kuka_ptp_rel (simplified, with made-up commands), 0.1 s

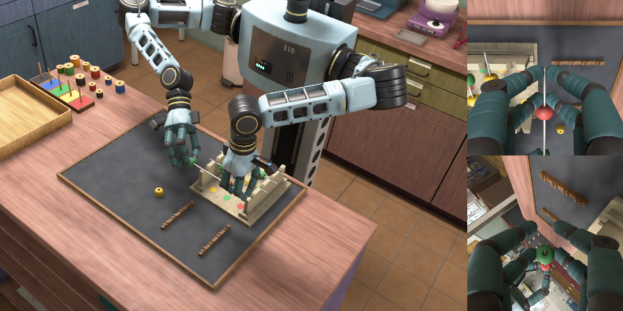R joints 99 46 -106 120 -131 32 83, 520 -1 133, 56 61 -56, -71 0 -70, 16, tips 19 -16 131, 19 16 131, -19 17 131, -19 -17 131. L joints 124 31 -124 88 -63 80 46, 515 173 143, 0 5 -100, 100 0 0, 0, tips 19 7 131, 19 -8 131, -19 -8 131, -19 7 131. Torso joints 684. Base. Camera 1174 576 949, -62 -41 -67, -61 79 8

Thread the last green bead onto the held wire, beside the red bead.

R: PTP_REL {A1 -0.94, A2 -2.73, A3 1.08, A4 -1.37, A5 -0.88, A6 1.34, A7 1.25}
R: GRIP(15.9)
